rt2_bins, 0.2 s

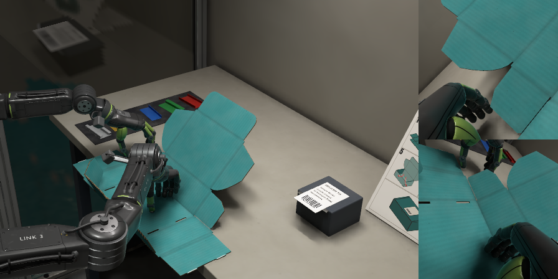R 628 -20 17, 0 1 -100, 76 64 0, 53, tips 15 13 124, 21 80 125, 4 81 125, -12 81 122, -28 83 109. L 711 212 27, 17 -6 -98, -93 32 -18, 51, tips 15 -14 124, 21 -80 125, 4 -80 125, -13 -81 122, -28 -83 109. Base. Camera -29 -1150 960, 51 70 -50, 81 -59 1

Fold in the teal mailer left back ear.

0 128 128 128 128 128 128 106 128 128 128 128 128 128 128 128 128 128 128 128 128 128 128 127 111 129 128 128 128 119 128 128 128 128 128 128 128 128 128 128 128 128 128 128 128 128 128 128
